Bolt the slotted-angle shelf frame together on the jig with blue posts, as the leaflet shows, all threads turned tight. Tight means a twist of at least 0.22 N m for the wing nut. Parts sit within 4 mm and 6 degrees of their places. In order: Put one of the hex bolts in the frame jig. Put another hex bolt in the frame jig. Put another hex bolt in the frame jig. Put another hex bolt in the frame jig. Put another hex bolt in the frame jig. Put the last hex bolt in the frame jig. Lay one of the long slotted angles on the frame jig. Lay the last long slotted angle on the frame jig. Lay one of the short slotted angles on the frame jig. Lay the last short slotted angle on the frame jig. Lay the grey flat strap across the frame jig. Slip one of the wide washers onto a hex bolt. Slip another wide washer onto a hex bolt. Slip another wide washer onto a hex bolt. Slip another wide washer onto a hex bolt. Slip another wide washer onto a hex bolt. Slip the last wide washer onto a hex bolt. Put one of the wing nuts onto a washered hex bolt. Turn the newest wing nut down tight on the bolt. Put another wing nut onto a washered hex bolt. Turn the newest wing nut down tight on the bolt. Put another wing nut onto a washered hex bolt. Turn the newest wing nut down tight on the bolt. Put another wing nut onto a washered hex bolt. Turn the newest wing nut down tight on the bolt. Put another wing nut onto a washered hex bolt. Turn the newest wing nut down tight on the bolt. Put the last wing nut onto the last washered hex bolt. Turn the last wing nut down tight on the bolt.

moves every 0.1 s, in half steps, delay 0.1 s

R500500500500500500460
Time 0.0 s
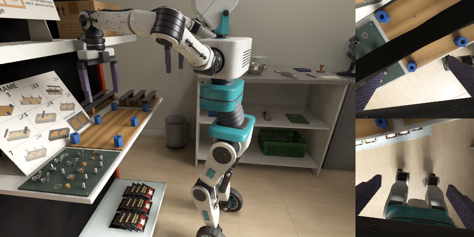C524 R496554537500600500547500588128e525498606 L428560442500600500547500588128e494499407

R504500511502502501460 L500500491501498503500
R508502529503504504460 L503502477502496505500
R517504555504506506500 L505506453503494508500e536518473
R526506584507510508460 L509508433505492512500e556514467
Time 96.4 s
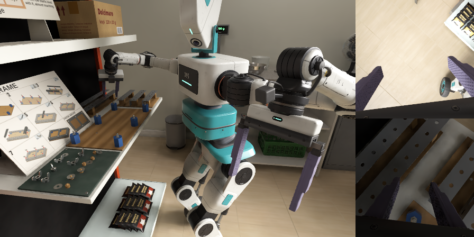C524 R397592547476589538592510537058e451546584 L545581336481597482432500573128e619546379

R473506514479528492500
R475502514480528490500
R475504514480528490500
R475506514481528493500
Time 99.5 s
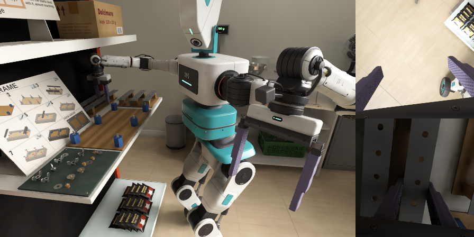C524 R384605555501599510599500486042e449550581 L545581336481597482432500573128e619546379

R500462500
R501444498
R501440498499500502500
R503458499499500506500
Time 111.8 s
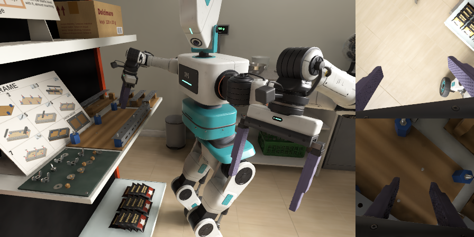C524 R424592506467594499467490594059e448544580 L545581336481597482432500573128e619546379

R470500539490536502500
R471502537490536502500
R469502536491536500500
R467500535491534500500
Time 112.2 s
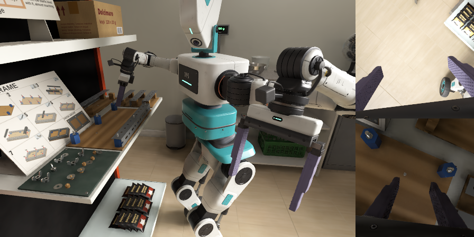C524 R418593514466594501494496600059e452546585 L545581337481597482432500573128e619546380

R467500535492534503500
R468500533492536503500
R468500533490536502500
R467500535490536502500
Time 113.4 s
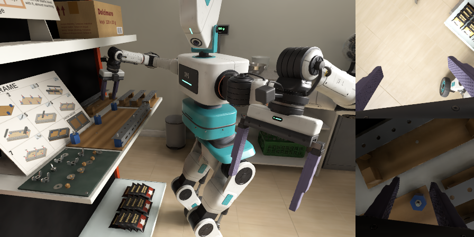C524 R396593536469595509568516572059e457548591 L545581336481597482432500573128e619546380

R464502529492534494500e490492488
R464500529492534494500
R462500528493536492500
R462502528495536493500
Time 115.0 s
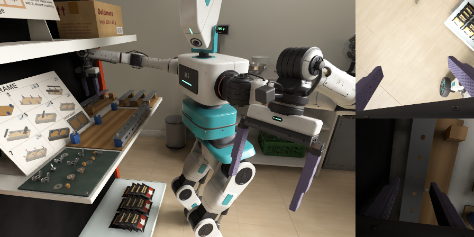C524 R367595556500600510599502486059e439543564 L545581336481597482432500573128e619546379

R499506502500500500496
R499514502
R499526502
R499534502
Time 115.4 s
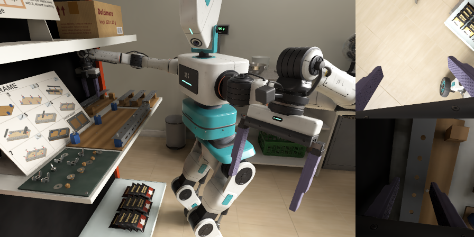C524 R367596557500599510599502486059e439544565 L545581336481597482432500573128e619546379

R499534502
R500530500
R500520500
R500512500
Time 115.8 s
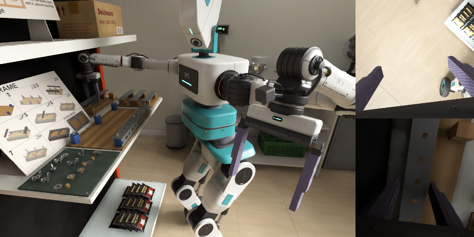C524 R367603557499599510599502486055e440547566 L545581336481597482432500573128e619546379

R500506500
hold
hold
R500500500500500500460
R499500502500500500460
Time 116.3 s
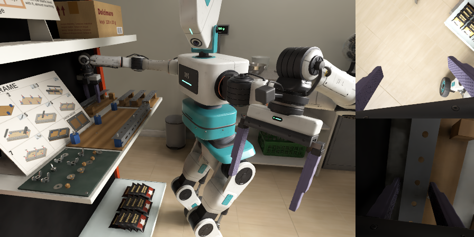C524 R367605557499599510599502486055e440548566 L545581336481597482432500573128e619546379

R499500502500500500460
hold
R501498498500500500460
R501498498500500500490
R500496500500500500490
R500480500500500500490
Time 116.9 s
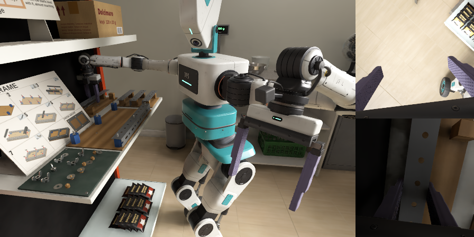C524 R367605557500599510599502486042e440548566 L545581337481597482432500573128e619546379

R498460499
R499444497
R501440498499500502500
R506458501501500507500
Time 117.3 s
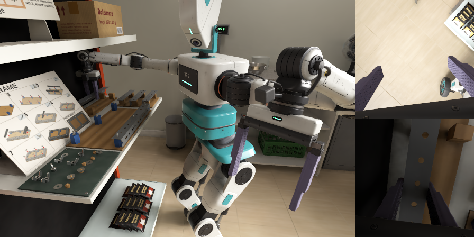C524 R367598557500599510599502486042e439545565 L545581337481597482432500573128e619546379

R513480500503500513500
R527490500502500519500
R534488499501500525500
R541486498503500530500
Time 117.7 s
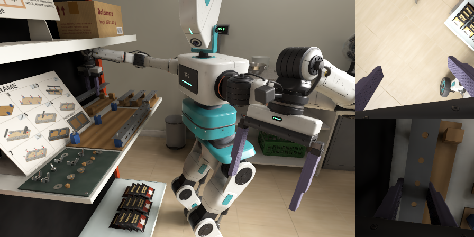C524 R369592557491599512598511486042e444544574 L545581337481597482432500573128e619546379

R545486495504500533500
R547490494503500535500
R547492494503498535500
R554492491502498532500
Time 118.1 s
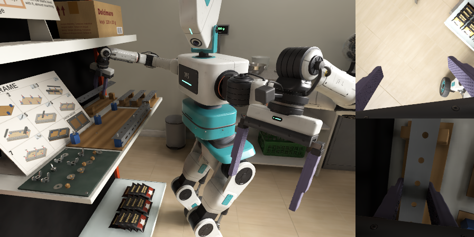C524 R379590557466593516592536486042e458547591 L545581336481597482432500573128e619546379

R561492485502498528500
R575494479502498519500
R588496470502500510500
R590498457500500504500
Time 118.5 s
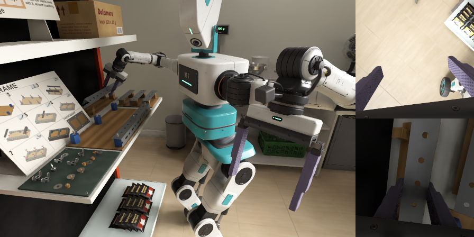C524 R392589554447583518583555488042e471549601 L545581337481597482432500573128e619546379

R585498446
R572500431
R555498416
R529498405e411492432
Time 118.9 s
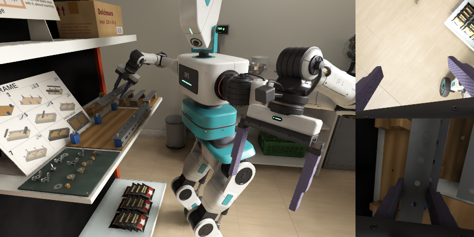C524 R410589543445582518581557488042e470548601 L545581337481597482432500573128e619546379

R507498399e406486416
R488498398e412486408
R474498398e427474408
R464500402e445454413
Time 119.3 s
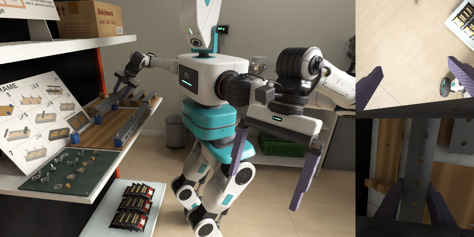C524 R413589522446582518582557488042e451546583 L545581336481597482432500573128e619546379

R455496406e457452414
R448494410e465468418
R444496414e470484421
R452496430
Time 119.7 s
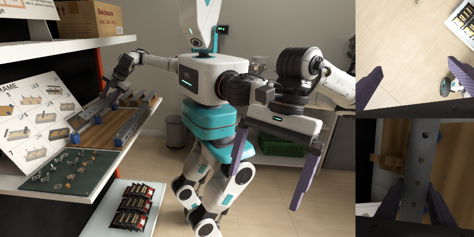C524 R403589501446582519582556488042e440538564 L545581336481597482432500573128e619546379

R466496452
R481496475
R493498492
hold
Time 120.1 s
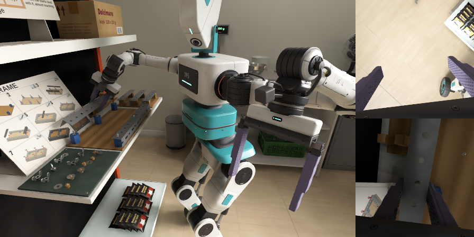C524 R395589490446582518582556488042e436537553 L545581336481597482432500573128e619546379

hold
R502500501498500495500
R503506499497500487500
R504512500495500478500
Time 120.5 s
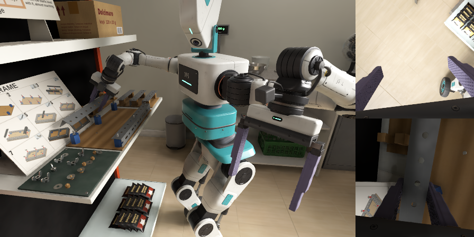C524 R395590490447583517583555488042e436537553 L545581336481597482432500573128e619546379

R506516501495500469500
R506518501494500466500
R507518499494500466500
R507518499494500468500
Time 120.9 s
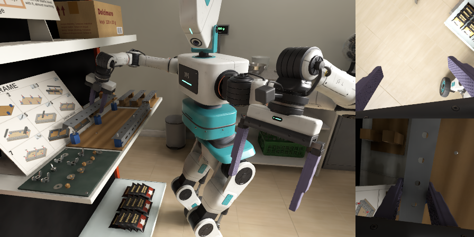C524 R396594490467593515593535487042e436539553 L545581336481597482432500573128e619546379

R508518502494500468500
R508518502494500471500
R507516499494500475500
R505514498498500486500
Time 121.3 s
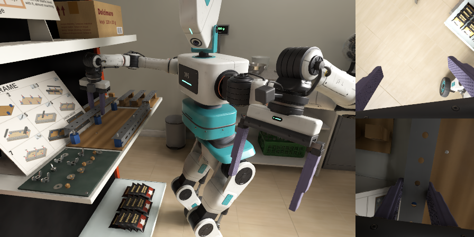C524 R398598491491599511599510486042e435542551 L545581337481597482432500573128e619546379

R504510500500500496500
hold
R500498500498500499500
hold
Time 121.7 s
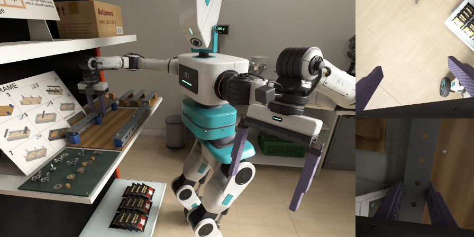C524 R399601490498599510599503486042e435544550 L545581336481597482432500573128e619546379

hold
hold
R500498500
R500500500
R500504500
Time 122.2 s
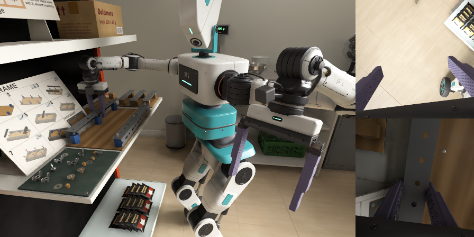C524 R399601490499600509599502486042e435544550 L545581336481597482432500573128e619546379

R500508500
R500508500
R500512500
R500512500
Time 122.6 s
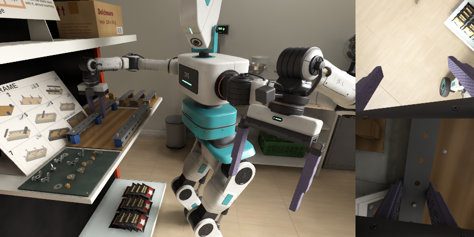C524 R399603491499599510599502486042e435544550 L545581336481597482432500573128e619546379

R500510500
R500514500
R500498500
hold
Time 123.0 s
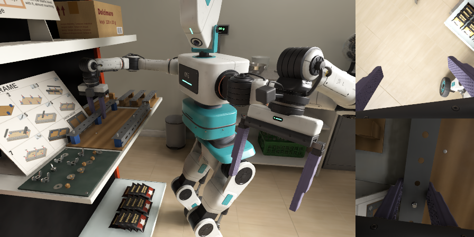C524 R399603491499600510599503486042e435545550 L545581336481596482432500573128e619546379

hold
hold
hold
hold
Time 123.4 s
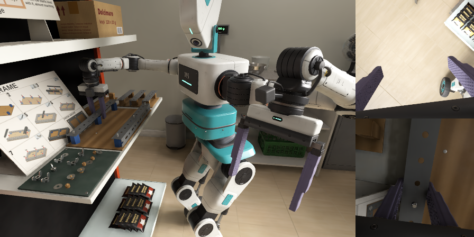C524 R399603491499600510599502486042e435545550 L545581336481597482432500573128e619546379

hold
hold
R500500500
R500502500
R500506500
R500510500
R500516500
R500498500
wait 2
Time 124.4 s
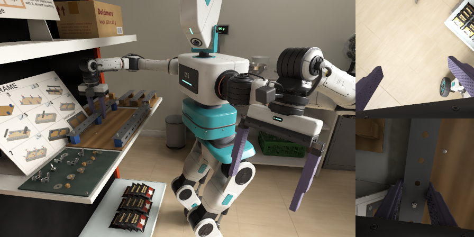C524 R399603491499600509599502486042e435545550 L545581336481597482432500573128e619546380

hold
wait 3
R501500498
R501502498
R501506498
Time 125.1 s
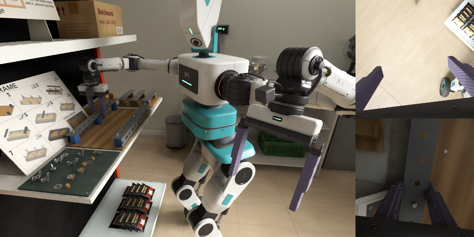C524 R399603491499600509599502486042e435545550 L545581336481597482432500573128e619546379

R501510498
R501514498
R500498500
hold
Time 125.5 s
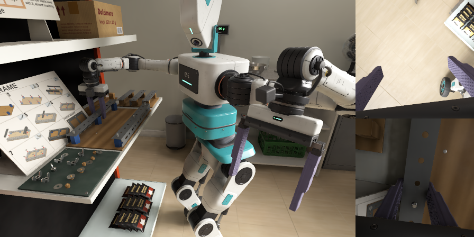C524 R399603491499600509599503486042e435545550 L545581337481596482432500573128e619546379

hold
hold
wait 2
R501494498
R501492498
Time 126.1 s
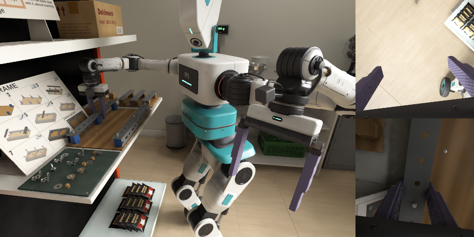C524 R399603491499600509599502486042e435545550 L545581336481597482432500573128e619546379

R499486497496500500500
R499484497493500501500
R501486498493502501500
R501492498495500502500
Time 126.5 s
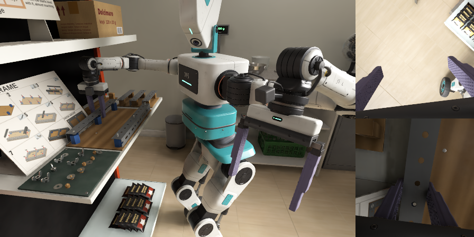C524 R399601490499600507599502486042e435544551 L545581336481597482432500573128e619546379

R501494498497500501500
R500496500
hold
hold
